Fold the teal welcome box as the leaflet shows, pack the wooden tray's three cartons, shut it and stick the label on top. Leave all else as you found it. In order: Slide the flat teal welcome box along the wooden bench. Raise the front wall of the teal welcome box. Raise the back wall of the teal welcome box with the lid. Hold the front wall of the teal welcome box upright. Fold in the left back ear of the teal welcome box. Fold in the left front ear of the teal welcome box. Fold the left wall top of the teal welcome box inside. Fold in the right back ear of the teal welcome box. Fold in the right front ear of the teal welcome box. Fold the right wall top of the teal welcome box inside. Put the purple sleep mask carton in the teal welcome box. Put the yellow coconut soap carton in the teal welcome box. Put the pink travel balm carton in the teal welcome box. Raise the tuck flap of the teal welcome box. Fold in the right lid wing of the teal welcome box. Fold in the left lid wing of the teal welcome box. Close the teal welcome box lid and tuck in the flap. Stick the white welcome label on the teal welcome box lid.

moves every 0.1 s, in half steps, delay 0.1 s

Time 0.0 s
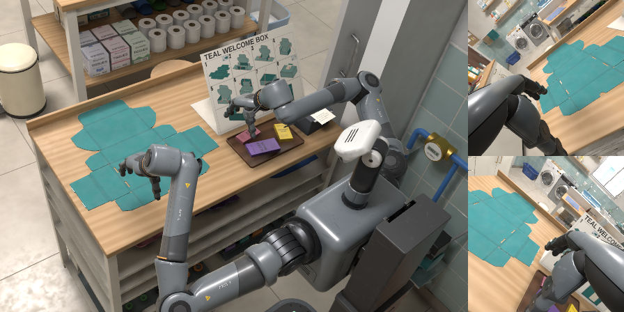C546 R537785554500600500437500578096t517487622i529606624m506607625r482607621e632758577 L469782489499600500562500422096t517513622i529394623m506393625r482393621e497792400

hold
R500496500 L500496500
R500488500e500488500 L500488500e500488500
R500476500e500474500 L500476500e500476500
R502464500e500464500 L500464500e500464500
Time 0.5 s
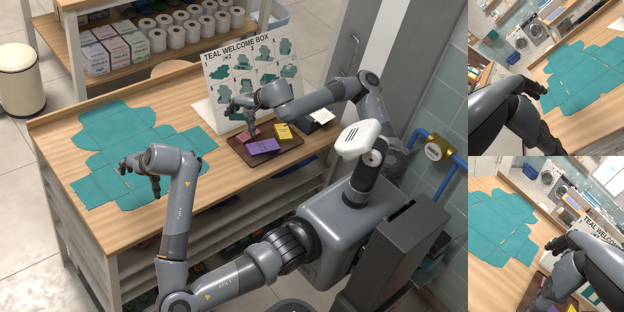C546 R536783554500600500437500578096t517487622i529606624m506607625r482607621e632757577 L468780489499600500562500422096t517513622i529394623m506393625r482393621e497791400

R502454500e500458500 L502454500e498456500
R502448500e498456498 L502448500e498452502
R500452500e500456500 L500452500e498454502
R500456500e500456500 L500454500e500456500
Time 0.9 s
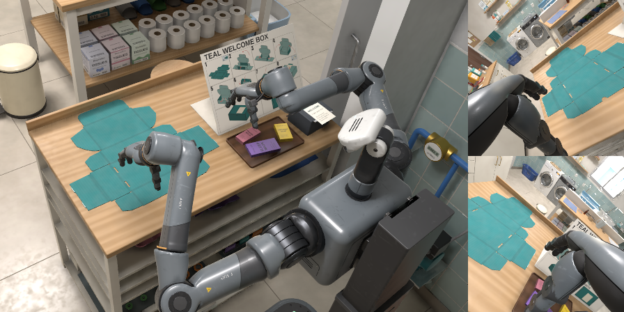C546 R537773554500600500437500578096t517487622i529606624m506607625r482607621e632748577 L469770489499600500562500422096t517513622i529394623m506393625r482393621e496782401

R500458500e500456500 L500456500e500456500
R500458500e500456500 L500458500e500458500
R500458500e500458500 L500458500e500458500
R500456500e500458500 L500458500e500458500
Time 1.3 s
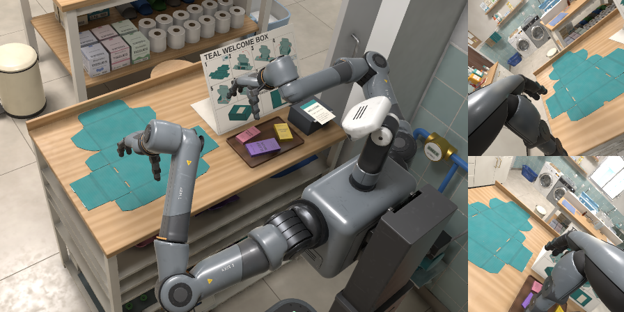C546 R537763554500600500437500578096t517487622i529606624m506607625r482607621e632739577 L469761489499600500562500422096t517513622i529394623m506393625r482393621e496772401

R500456500e500458500 L502458500e500458500
R500460500e500460500 L502462500e502460498
R500460500e500460500 L500460500e500460500
R500462500e500460500 L500458500e500460500
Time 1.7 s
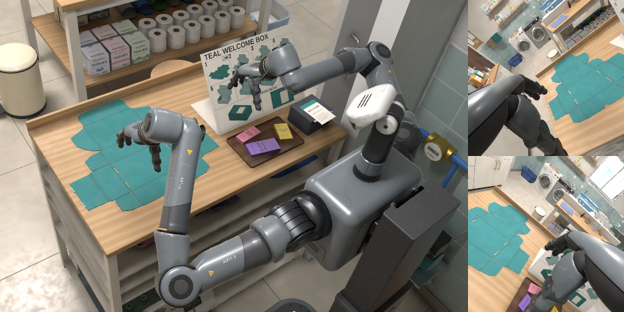C546 R537754554500600500437500578096t517487622i529606624m506607625r482607621e632730577 L469752489499600500562500422096t517513622i529394623m506393625r482393621e496763401

R500460500e500460500 L500460500e500460500
R502460500e500460500 L500462500e500462500
R502460500e500460500 L500460500e500462500
R500466500e500462500 L500464500e502462498
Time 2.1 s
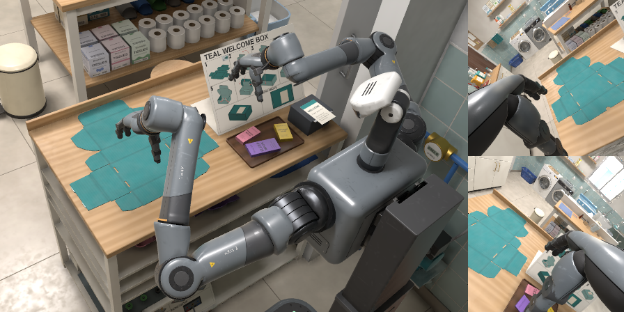C546 R537746554500600500437500578096t517487622i529606624m506607625r482607621e632721577 L469744489499600500562500422096t517513622i529394623m506393625r482393621e496755401

R500474500e500466502 L502474500e503470496
R500486500e500482502 L502484500
Re500492500 L500494500
R500500500
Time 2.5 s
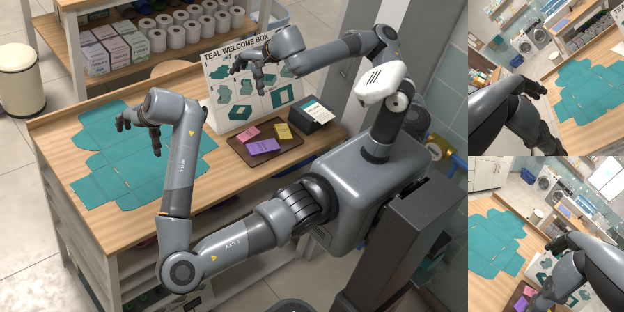C546 R537741554500600500437500578096t517487622i529606623m506607625r482607621e632714577 L469739488499600500562500422096t517513622i529394623m506393625r482393621e497748400

hold
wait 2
L498500500
L491508505502498498500e499510506
L476524515503496494500e496524517
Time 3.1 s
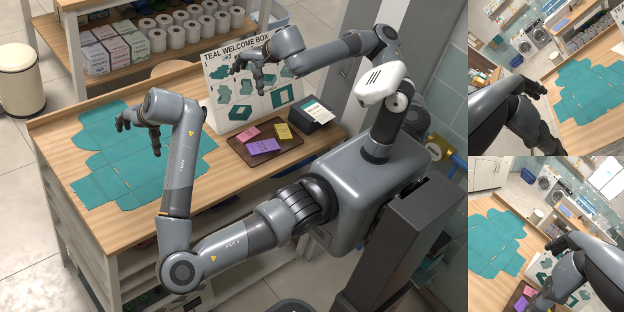C546 R537741554500600500437500578096t517487622i529606623m506607625r482607621e632714577 L468739489499600500562500422096t517513622i529394623m506393625r482393621e497748400

L463542529504494487500e493538529
L453564544506492485500e492552549
L453584562504492483500e494562563
L464604585500496482500e494562579
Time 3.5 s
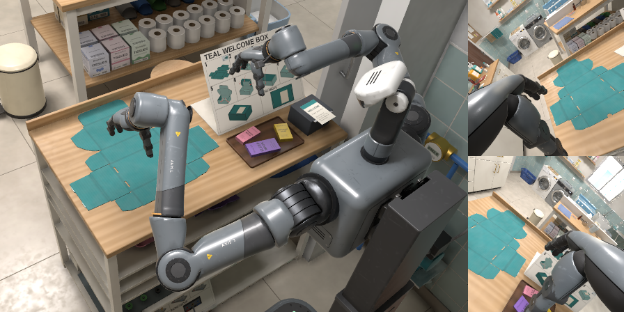C546 R537741554500600500437500578096t517487622i529606623m506607625r482607621e632714577 L461747494507600503566498425096t517513622i529394623m506393625r482393621e496756407

L481616607496500484500e499564593
L503622625493504489500e505560604
L529620634489508495500e511552609
L551610635486512502500e517540609
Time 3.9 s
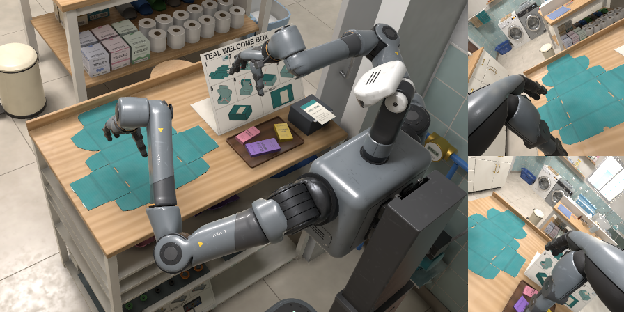C546 R536741554500600500437500578096t517487622i529606623m506607625r482607621e632714577 L456772515520598501566487426096t517513622i529394623m506393625r482393621e495769426

L566592627485516506500e521528604
L570572610487516510500e523518592
L563554589489516511500e523512574
L550536564493512511500e519506554
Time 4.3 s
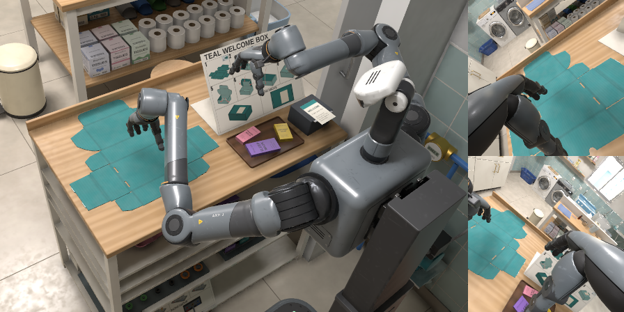C546 R537741554500600500437500578096t517487622i529606623m506607625r482607621e632714577 L468792541518598487558479421096t517513622i529394623m506393625r482393621e499775448

L531518537497508506500
L512506515
hold
hold
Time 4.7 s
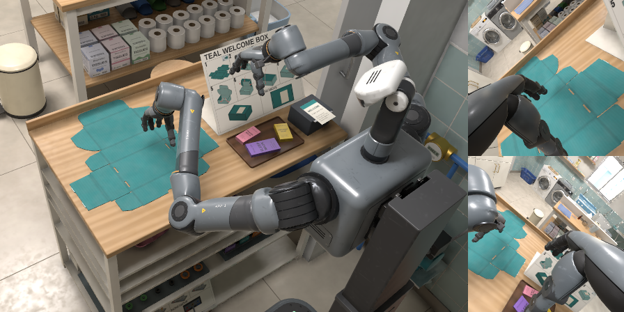C546 R537741554500600500437500578096t517487622i529606623m506607625r482607621e632714577 L474798550512598482554479419096t517513622i529394623m506393625r482393621e501775456

hold
hold
B500500504
B500500511
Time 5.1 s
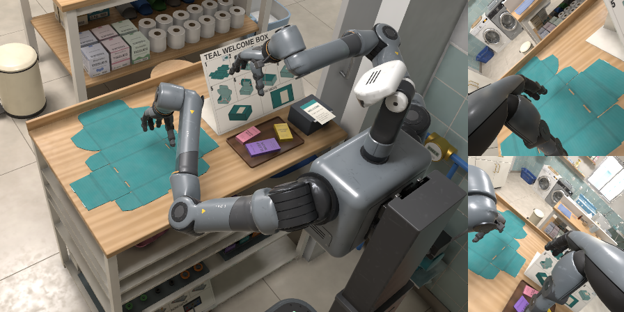C546 R536741554500600500437500578096t517487622i529606623m506607625r482607621e632714577 L474798550512598483554479419096t517513622i529394623m506393625r482393621e501776456

B499500521
R498500496 B499500531
L498500496 B498500540
B498500547
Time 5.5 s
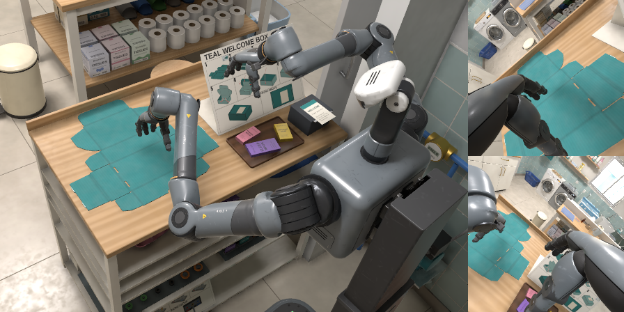C546 R532741550500600500433500574096t517487622i529606623m506607625r482607621e626714577 L470798543513598483558479422096t517513622i529394623m506393625r482393621e502776450

L500500496 B498500554
R500498498 B498500560
L500500498 B497500566
B497500571
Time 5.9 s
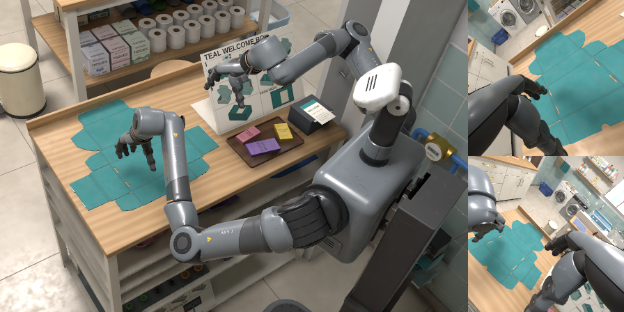C546 R518741535500600500422500563096t517487622i529606623m506607625r482607621e607714577 L459798518515598486570479432096t517513622i529394623m506393625r482393621e505776432

B497500576
R500500496 B497500580
L500498498 B497500582
B497500584
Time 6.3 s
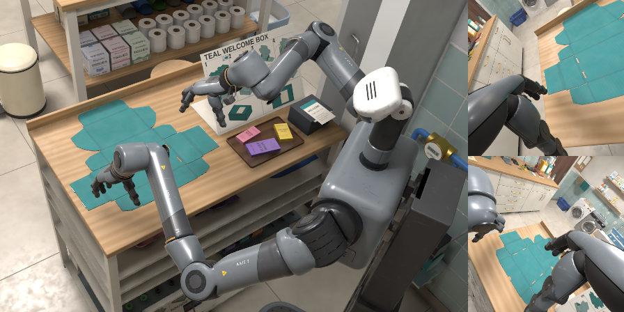C546 R504741511500600500410500545096t517487622i529606623m506607625r482607621e581714571 L449798481518598489583479448096t517513622i529394623m506393625r482393621e513776407

B497500585
B496500584
B496500583
B497500580
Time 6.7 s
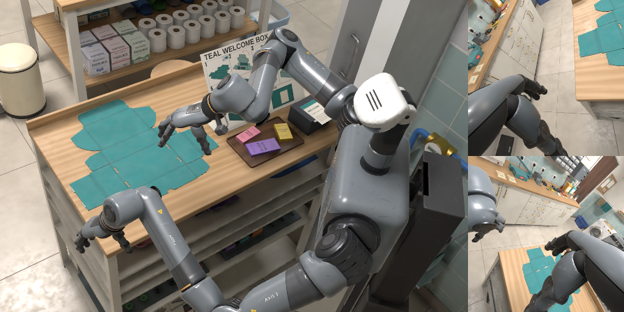C546 R495741481501600500402501521096t517487622i529606623m506607625r482607621e555714558 L449798439520598494593479470096t517513622i529394623m506393625r482393621e529776383

L502500500498498500500 B497500577
B497500572
L500500502500500500500 B497500567
B498500561
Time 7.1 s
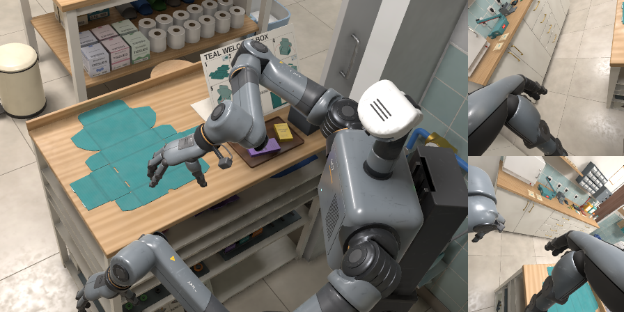C546 R493741452500600500400500498096t517487622i529606623m506607625r482607621e534714541 L458798400521598498598479494096t517513622i529394623m506393625r482393621e549776364

R502498504 L502498504 B498500554
B498500547
B498500539
L498500502 B499500530
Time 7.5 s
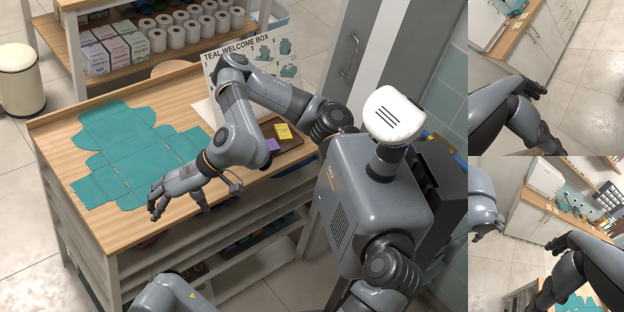C546 R496741431500600500402500482096t517487622i529606623m506607625r482607621e521714526 L470798375521598502597479509096t517513622i529394623m506393625r482393621e566776354

L498500502 B499500521
R498500502 B499500512
R499500504 L499500504 B501500505
B506500501
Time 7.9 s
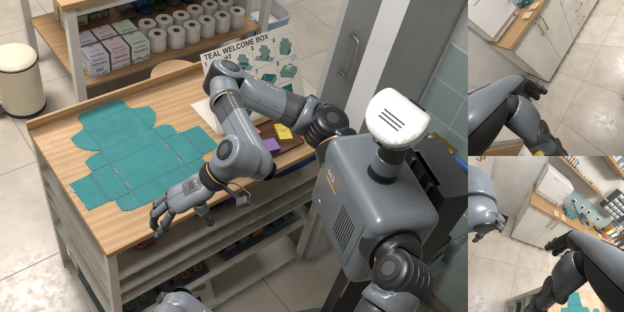C546 R498741423500600500403500475096t517487622i529606623m506607625r482607621e517714519 L476798364521598504596479516096t517513622i529394623m506393625r482393621e573776351

B513500502
B521500505
B529500508
B537500510
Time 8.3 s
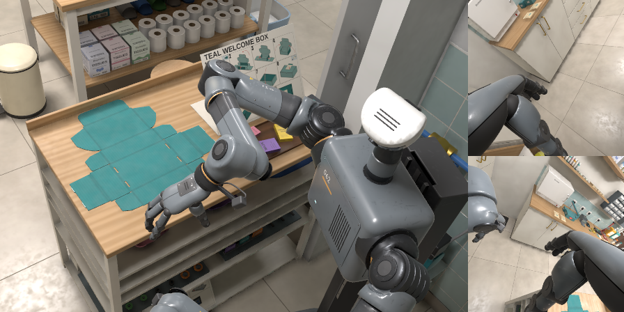C546 R495741421500600500403500474096t517487622i529606623m506607625r482607621e511714517 L473797363520598504596480517096t517513622i529394623m506393625r482393621e569776349

B544500512
B550501514
B555501515
B560501515
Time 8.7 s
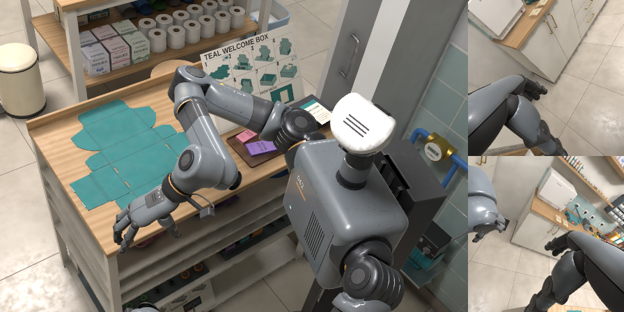C546 R478741412500600500404500471096t517487622i529606623m506607625r482607621e492714509 L458797353520598504596479521096t517513622i529394623m506393625r482393621e555776343

B563501515
B566501517
B567501518
B567501518
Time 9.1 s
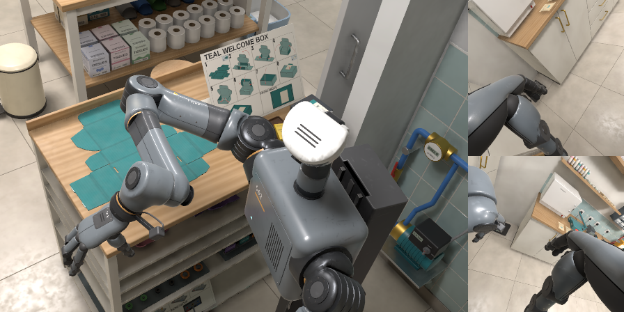C546 R454741398500600500406500466096t517487622i529606623m506607625r482607621e464714495 L437798337520598505595479525096t517513622i529394623m506393625r482393621e535776332

B566501518
R502500500 B565501517
B562501517
B558501516
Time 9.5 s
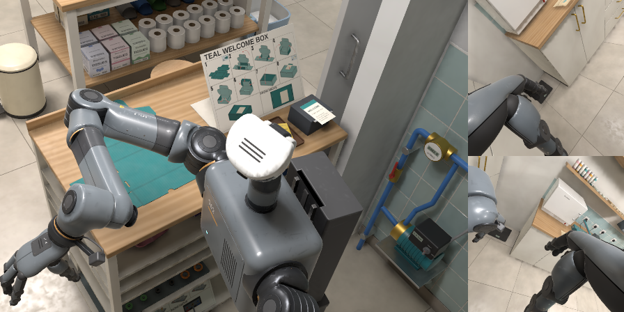C546 R430741381500600500408500461096t517487622i529606623m506607625r482607621e434714479 L416798320520598507593479530096t517513622i529394623m506393625r482393621e514776320

B553501514
B547501512
B541501510
B534500508
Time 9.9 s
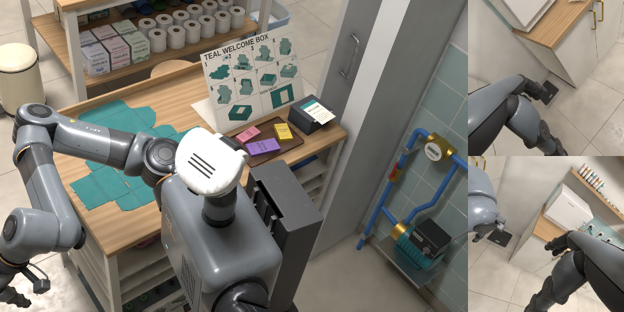C546 R410741366501600500410501457096t517487622i529606623m506607625r482607621e411714464 L400798305520598508592479534096t517513622i529394623m506393625r482393621e498776309

B527500506
B519500505
B510500504
B503500501
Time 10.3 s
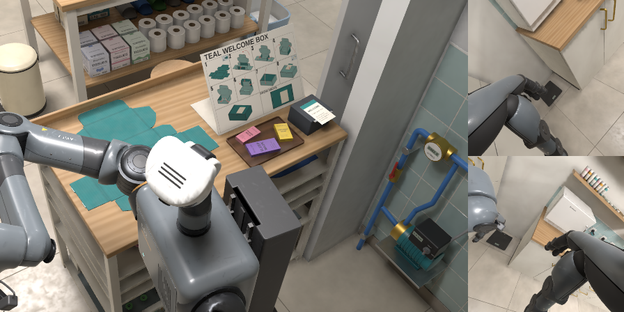C546 R400741359501600500411501455096t517487622i529606623m506607625r482607621e399714457 L391798297520598508591479536096t517513622i529394623m506393625r482393621e489776304

B498500495
B496500487
L500498502 B495500478
B493500471
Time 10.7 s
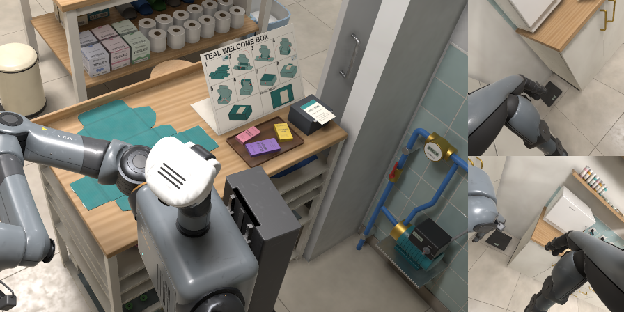C546 R400741360500600500410500456096t517487622i529606623m506607625r482607621e400714458 L390798299519598508591479535096t517513622i529394623m506393625r482393621e488776304

R496500502 L496500502500502500500 B491501464
B490501457
L502496504 B488501451
R502500504 L500498504 B487501446
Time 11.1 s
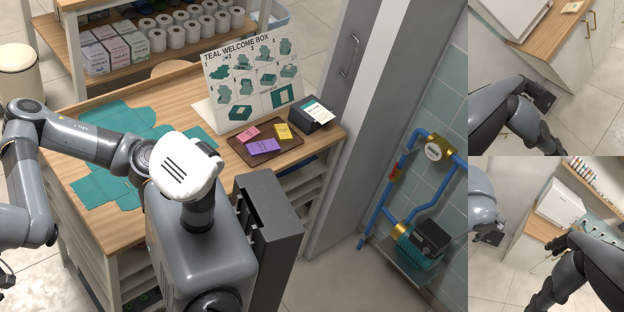C546 R398741374500600500406501466096t517487622i529606623m506607625r482607621e408714471 L381798314520598506595479524096t517513622i529394623m506393625r482393621e479776309

B485501440
R500500502 B484501435
B483501431
R502498502 L502498502 B482501427
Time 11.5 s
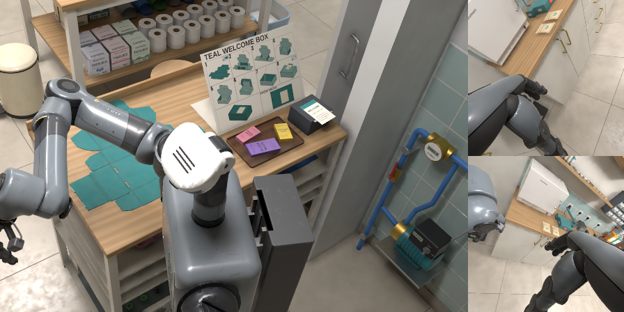C546 R399741397500600500401501483096t517487622i529606623m506607625r482607621e426714492 L372798341521598502598479507096t517513622i529394623m506393625r482393621e467776319

B481502423
B480502420
B480502418
B480502418
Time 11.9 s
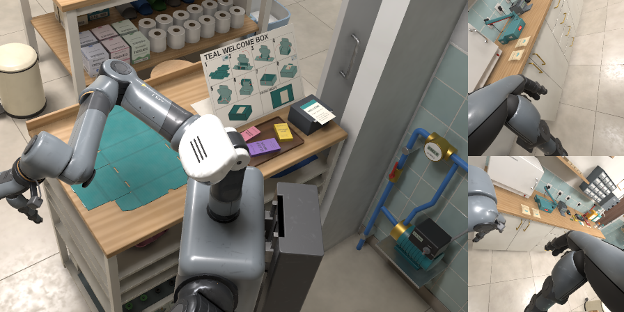C546 R406741427500600500400500506096t517487622i529606623m506607625r482607621e454714513 L367798379521598497597479485096t517513622i529394623m506393625r482393621e454776335

B479502416
B479502416
B480502417
B480502418
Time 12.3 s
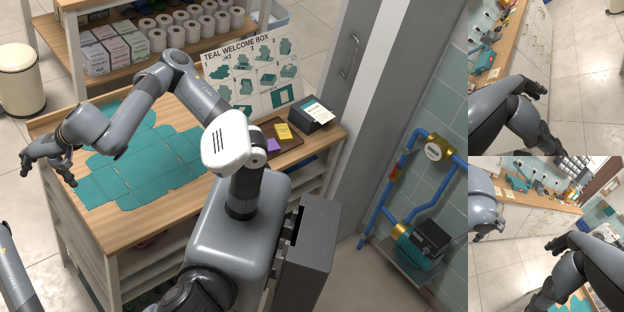C546 R421741456501600500405501531096t517487622i529606623m506607625r482607621e489714527 L371798419519598492590479461096t517513622i529394623m506393625r482393621e445776355

L500500500 B480502419
B481502422
B482502425
B482502429
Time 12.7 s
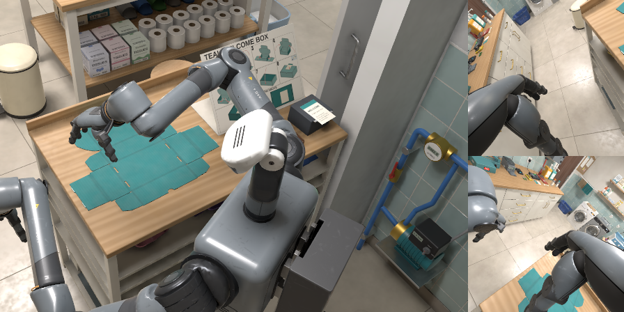C546 R442741481500600500415500553096t517487622i529606623m506607625r482607621e525714533 L385798457517598487578479440096t517513622i529394623m506393625r482393621e441776376

B483502433
B485502438
B487502444
L498500498 B488502449
